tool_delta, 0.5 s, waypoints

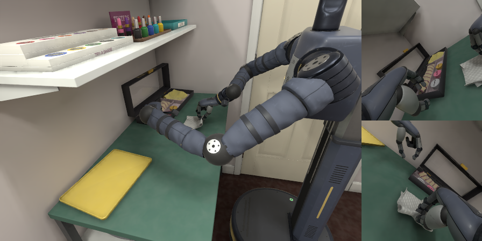R 82 513 910, -27 96 10, -90 -28 33, 0, tips 13 36 125, 21 51 126, 5 51 126, -10 42 56, -22 42 51. L -135 461 841, -2 87 50, 3 50 -87, 30, tips 15 -24 124, 23 -69 126, 6 -69 125, -10 -40 66, -21 -39 60. Base. Camera 1021, -3 50 87, 100 6 0

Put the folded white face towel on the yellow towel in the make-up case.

R488601425487488498500t505530488i499487495m499486492r500500499l501499500 L500500500500500500501t500500500i500500500m500500500r500500500l500501500 B500500500
